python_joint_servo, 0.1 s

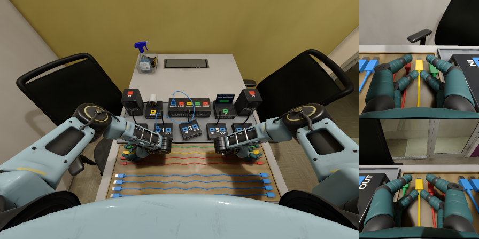R joints 70 30 -138 91 -127 101 86, 339 -395 35, 1 -91 -42, -100 -1 0, 25, tips 19 -21 131, 19 21 131, -19 9 129, -19 -9 129. L joints 67 11 -134 82 67 -107 -89, 337 269 36, 0 91 -42, 100 0 0, 25, tips 19 21 131, 19 -21 131, -19 -9 129, -19 9 129. Torso joints 748. Base. Head 0 57. Camera 123 -1 684, 54 0 -84, 0 -100 0
right.servo_j([1.224, 0.526, -2.410, 1.580, -2.210, 1.762, 1.509])
right.gripper.move(0.025)
right.move_thumb(0.019, -0.021, 0.131)
right.move_index(0.019, 0.021, 0.131)
right.move_middle(-0.019, 0.009, 0.129)
right.move_ring(-0.019, -0.009, 0.129)
left.servo_j([1.172, 0.187, -2.337, 1.430, 1.162, -1.873, -1.547])
left.gripper.move(0.025)
left.move_thumb(0.019, 0.021, 0.131)
left.move_index(0.019, -0.021, 0.131)
left.move_middle(-0.019, -0.009, 0.129)
left.move_ring(-0.019, 0.009, 0.129)
torso.move(0.748)
base.move(0.000, 0.000, 0.000)
head.move(-0.002, 1.000)

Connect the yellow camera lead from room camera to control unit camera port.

right.servo_j([1.237, 0.537, -2.407, 1.597, -2.207, 1.762, 1.507])
right.gripper.move(0.026)
right.move_middle(-0.019, -0.009, 0.119)
right.move_ring(-0.019, 0.009, 0.118)
left.servo_j([1.179, 0.190, -2.335, 1.442, 1.165, -1.878, -1.544])
left.gripper.move(0.026)
left.move_middle(-0.019, 0.007, 0.120)
left.move_ring(-0.019, -0.007, 0.120)
